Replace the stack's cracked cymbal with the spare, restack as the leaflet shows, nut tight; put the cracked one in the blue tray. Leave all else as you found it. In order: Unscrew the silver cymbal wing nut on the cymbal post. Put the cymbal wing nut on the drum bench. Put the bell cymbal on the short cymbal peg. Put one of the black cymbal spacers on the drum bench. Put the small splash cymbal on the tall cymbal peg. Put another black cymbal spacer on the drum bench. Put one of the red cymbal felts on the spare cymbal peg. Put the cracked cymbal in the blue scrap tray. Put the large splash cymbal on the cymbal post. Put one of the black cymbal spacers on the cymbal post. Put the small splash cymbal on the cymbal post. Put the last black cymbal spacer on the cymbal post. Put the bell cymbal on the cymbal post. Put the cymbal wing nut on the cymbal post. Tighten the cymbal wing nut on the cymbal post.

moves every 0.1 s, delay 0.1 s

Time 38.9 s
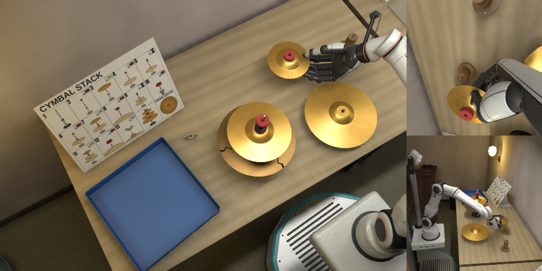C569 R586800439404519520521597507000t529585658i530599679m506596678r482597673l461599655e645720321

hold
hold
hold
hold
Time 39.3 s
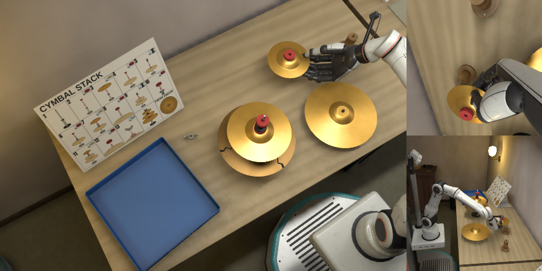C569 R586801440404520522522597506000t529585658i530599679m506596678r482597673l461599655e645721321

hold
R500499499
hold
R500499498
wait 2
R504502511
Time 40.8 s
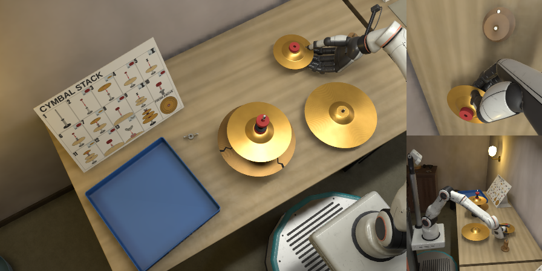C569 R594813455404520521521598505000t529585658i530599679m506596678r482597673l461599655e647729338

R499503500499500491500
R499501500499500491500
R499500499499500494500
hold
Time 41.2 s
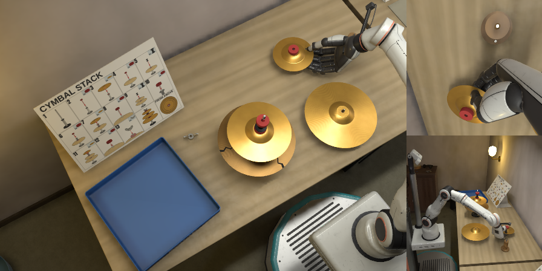C569 R594815455407531521533595503000t529585658i530599679m506596678r482597673l461599655e645729338

R500499499500500499500
hold
hold
Rt500502499i500496499
R501499499500500500500t500501500i500499500m500499500
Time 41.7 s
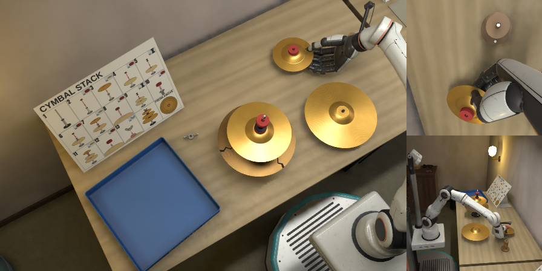C569 R594815455408533521534594503000t529585658i530599679m506596678r482597673l461599655e645729338

R502501498499500497500t500499500i500501500m500501500r500501500l500501500
R504503497499500492500i500501500m500502500r500502500l500502500
R505505496499500488500t500498500i500502500m500503500r500503500l500503500
R507505496498499486500t500497501i500503500m500503500r500503500l500503500
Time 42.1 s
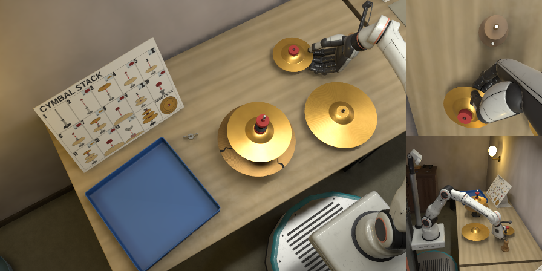C569 R595817454411540520542591502000t529584659i530600679m506598678r482598673l461600655e644728337

R512505496498499487500t499492504
R517504495499500489500m500503500r500499500l500499500
R526496494i500498500m500505501r500497500l500498500
R531486492499500498500i500497500m500507502l500497500
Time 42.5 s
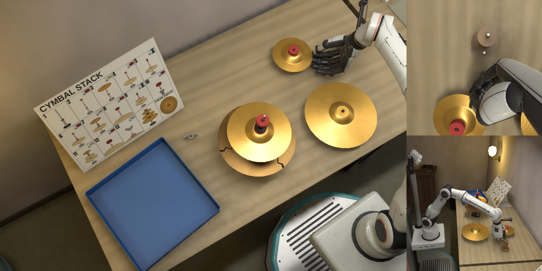C569 R601819452419556518557582500001t528577662i530603679m506596677r482599673l461602655e643728336

R526475494t500497501i500496500m500504501r500497500l500497500
R514469497t497479509i500496500m500498500l500498500
R506474498t495472511i500496499m500495499
R503482498t495473510i500497499m500494499
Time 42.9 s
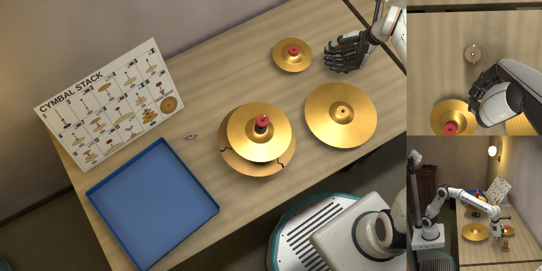C569 R611809451420556518557582499014t526564668i530598679m506600679r482596673l461599655e645726332

R501491499t497483505
Rt498490503i500499500
R500499499t499494501
hold
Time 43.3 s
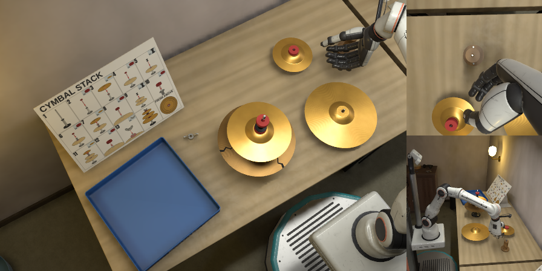C569 R611806451420557518558582500033t522541676i530595678m506596678r482596673l461599655e646725332

hold
Rt499493502i499508502m500494497r500499499
Rt499478504i497525504m501477480r501483490l502493498
Rt500460502i494541501m502470457r502467467l508468483
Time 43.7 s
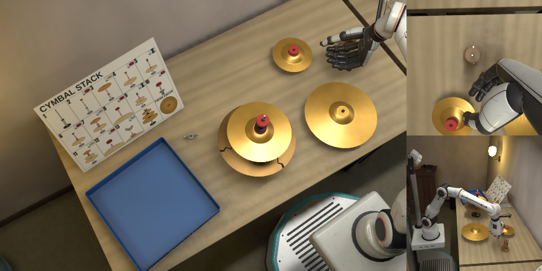C569 R611806450419557518557582500041t521534677i529601680m506591675r482594672l461598655e646725332

Rt501459498i493539496m502476443r503464440l510456456
Rt501469495i495525494m502491454r502482437l506470442
Rm501497479r501497462l501491457
Rt500494498m500500492l499503480
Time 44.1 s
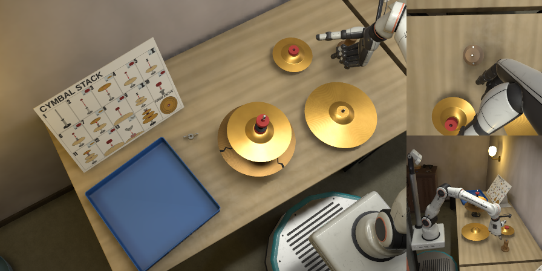C569 R611806450419556518557582499094t522488676i522645678m509562611r486556601l470553600e646725332

Rm500501496r500500497l501500494
Rr500500498l501500497
R499499498501499500500t500508502i500497501l501500495
R496496494503496500500t500513502i500492501
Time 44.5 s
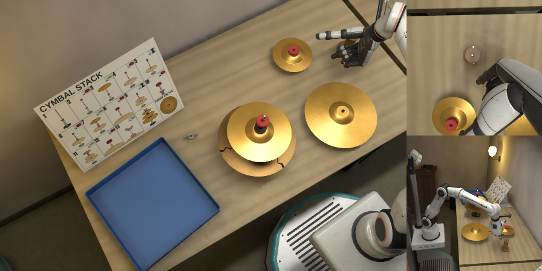C569 R611806450419556518557582500098t522485675i522645677m509562606r486556594l470555588e646725332

R492492489505492500500t500516501i500489500
R488488483508489501500t499511500i499490500
R485487479510486501500t499509499i499491499
R484486477510484500500t500511500i500489500
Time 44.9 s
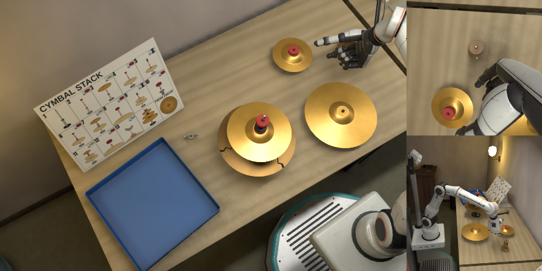C569 R607803445417554512556582515073t521503677i521631678m509562606r486557594l470555585e645723326

R484485477510484500500t500512500i500490500
R483485477510484501500t500512500i500488500
R484485478510485501500t500510500i500489500
R484485478510485501500t500510500i500489500
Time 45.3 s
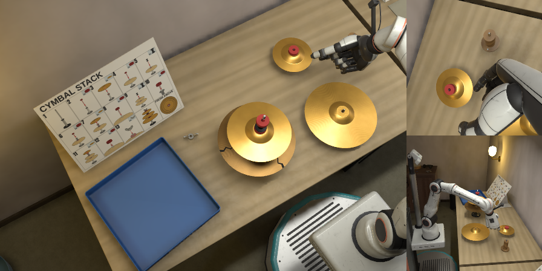C569 R599797435415553500548578541051t521517677i521616678m509562606r486557594l470555585e645719316

R483485478510484501500t500509500i500488500
R483486478510484501500t500509500i500495500
R483486478510485501500t500502500i500495500
R484485478510485501500t500503500
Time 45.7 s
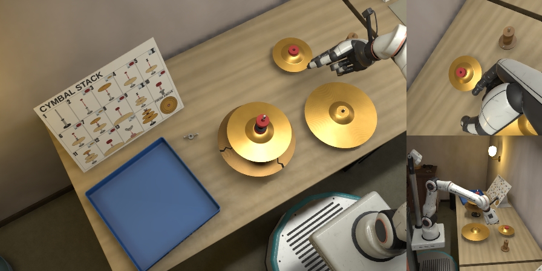C569 R591790425416553488535570562034t521528677i521605678m509562605r486557594l470555585e645717307

R483485478510484501500i500496499r500501499
R483486478509484501500t501509498i501490498m500500497r500501497l500500498
R483485478509484501500t500502500i500498500m500499500r500501500l501500500
R483485478510484501500t500505499i500495499m500500498r500500499l500500499
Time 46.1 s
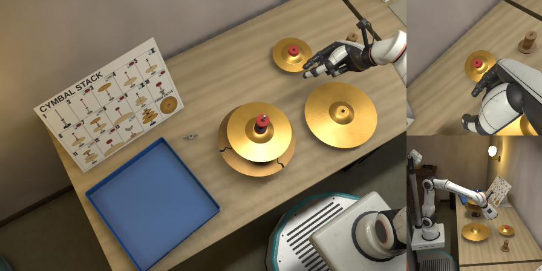C569 R584784415420555476518559579025t522534676i522598677m509562604r486557592l470556584e646716300

R482485478510484501500t500497501i499504501m500500502r500500502l500500501
R483485478510485501500
R483485477510485502500r500500501
R482485477509484502500
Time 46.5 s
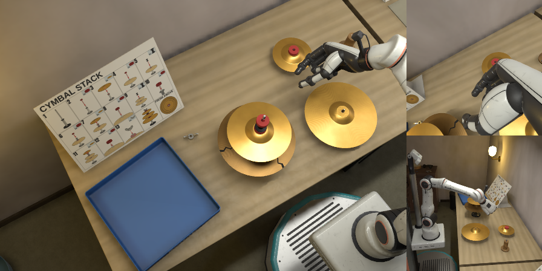C569 R576778405427560467497546589028t521532677i522601678m509562605r486557594l469556584e646715294

R482485478509484501500
R482484478510484501500
R483484477510484501500
R483485477510484501500
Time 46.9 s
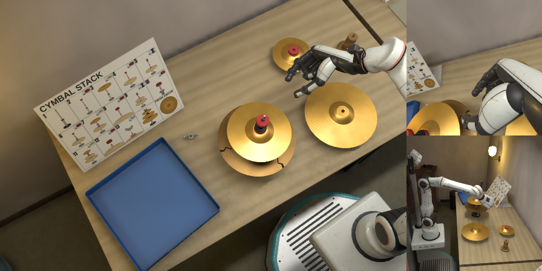C569 R568772394435564460474532591029t521531677i521602678m509562605r486557594l469556585e647715290

R482485478510485502500
R482485477509484502500
R482485477509484501500
R482485477510485501500
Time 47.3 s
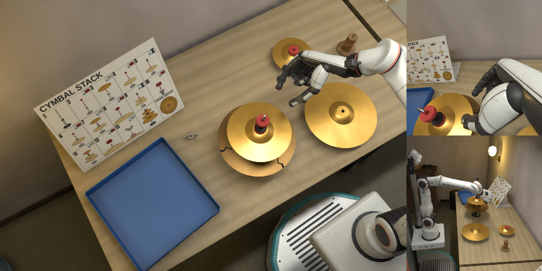C569 R560766384445570455452517586029t521531677i521602678m509562605r486557594l469556585e648715287

R482485477509485501500
R484486479508486501500
R487488482508487501500
R491491487505491502500
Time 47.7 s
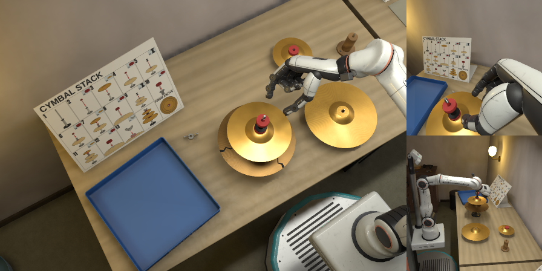C569 R553760375455577455434506575029t522531677i521602678m509562605r486557594l469556585e648715286

R494494492503494501500
R497496496
hold
hold
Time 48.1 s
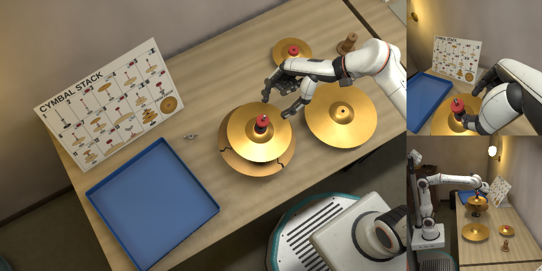C569 R550758372458579455428502570029t522531677i521602678m509562605r486557594l469556585e648715287

R501500500
hold
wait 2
R501500501
hold
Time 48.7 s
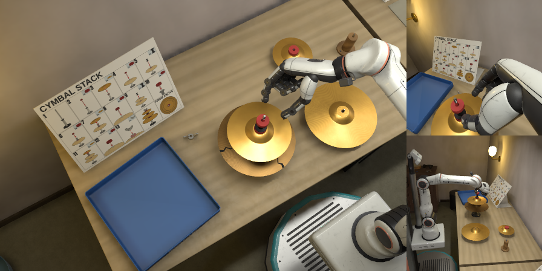C569 R551758372458578455429502570029t522531677i521602678m509562605r486557594l469556585e648715287

hold
hold
R497507495
R493515491
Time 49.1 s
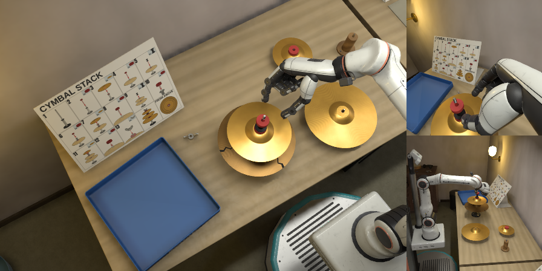C569 R550759372458578455429502570029t522531677i521602678m509562605r486557594l469556585e648715287

R490519489
R489519488
R490519488
R492518489
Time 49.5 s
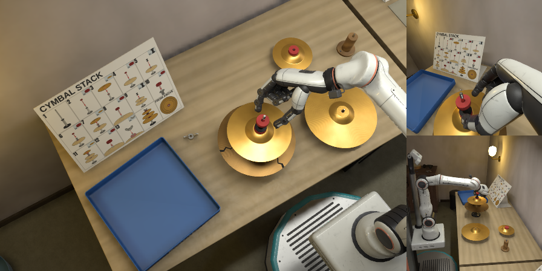C569 R546767367458578454428502570029t522531677i521602678m509562605r486557594l469556585e649715285

R493514492
R495510494
R498505497
hold
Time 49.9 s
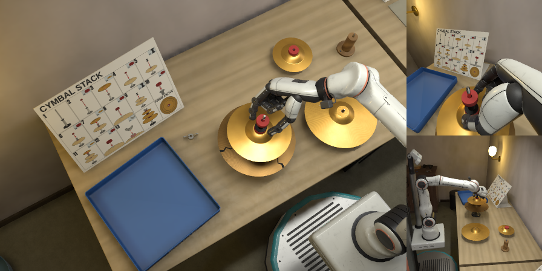C569 R543773364458578454428502570029t522531677i521602678m509562605r486557594l469556585e650715284

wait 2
Rt500506500i500495500
hold
Rt500506500i500494500
Rt500505500i500494500
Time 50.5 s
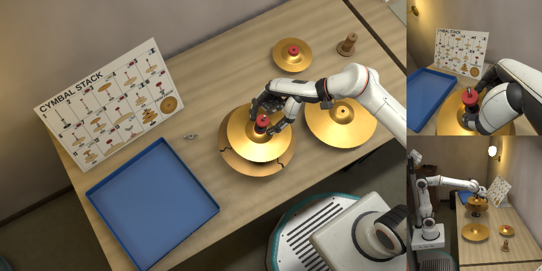C569 R543773364458578455429502570023t522536677i522598678m509562605r486557594l469556585e650715284

Ri500494500
Rt500504500i500494500
Rt500504500i500494500
Rt499504500i500494500
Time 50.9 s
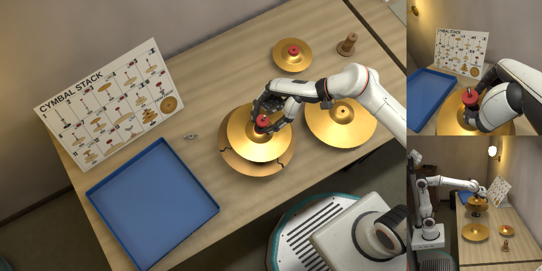C569 R543773364458578455429502570015t522541677i522592678m509562605r486557594l469556585e650715284

Rt499505500i500494500
Rt500505500i501493500
Rt500505500i501493500
Rt500505500i500496500
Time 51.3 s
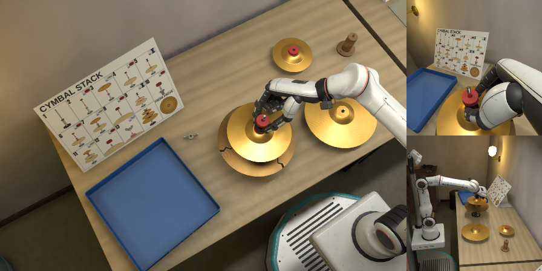C569 R543773364458578455429502570005t521547677i522584679m509562606r486557594l469556585e650715284

Rt500503499i500495498
Rt501507497i502491496m500500497r500500497l501500498
Rt501511496i502486495m500499495r500500496l501501496
R501499499t501512496r500500496
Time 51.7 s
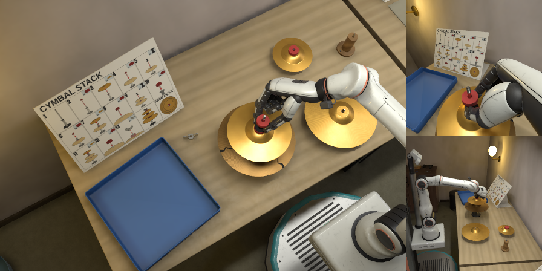C569 R543773364458579455429502570002t521548677i523582678m509562605r486557593l470556584e650715284

R501494499i502486496m500500495r500500496l501501496
R501485499m500500495r500500496l501501497
R501476500r500501496l501501497
R501469500m500500496r500501496l500501497
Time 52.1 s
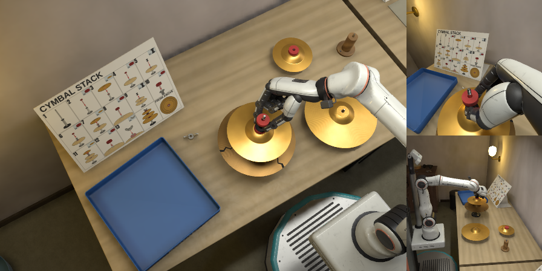C569 R542770364458579455429502570001t521549676i523582679m509562598r486557587l470557579e651715284

R501466500m500500496r500501496l500501497
R501465500
R499467508m500500496r499501497l500501497
R496473523500499501500
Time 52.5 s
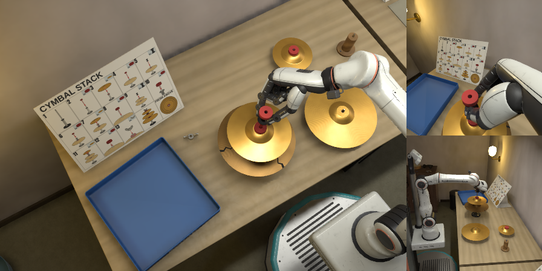C569 R542756364458579455429502570001t521549676i523581679m509562594r486558583l470558575e651715284

R493481537i502488496m500501497r499502498l500501498
R490489546499498500500
R489503548m500502498r500502498
R490521543500499501500
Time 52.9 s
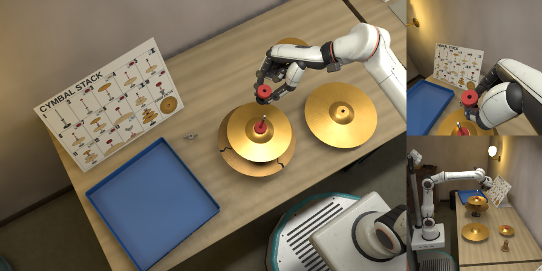C569 R540747378459579454427502569002t521548676i523581678m509563590r485560580l469560573e643715298

R491535533500499502500
R493544524
R494549519500500501500
R494550518
